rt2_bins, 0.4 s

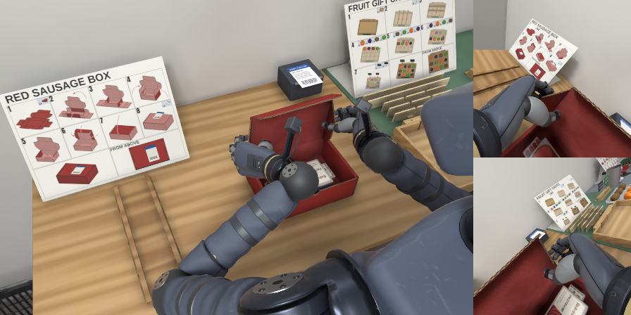R 536 -118 191, 78 39 -50, 44 -90 0, 29, tips 15 26 124, 21 73 126, 4 68 125, -12 63 120, -25 67 109. L 539 85 190, 76 -41 -50, -48 -88 0, 27, tips 15 -27 124, 21 -69 126, 4 -69 125, -13 -68 122, -28 -67 109. Base. Camera -54 317 832, 65 -20 -74, -34 -94 -4

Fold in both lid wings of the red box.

0 127 131 128 128 128 128 192 128 128 128 128 126 127 128 129 128 128 130 129 128 129 129 127 125 128 128 128 128 188 128 128 128 127 129 128 129 130 128 129 128 127 126 125 128 128 128 128
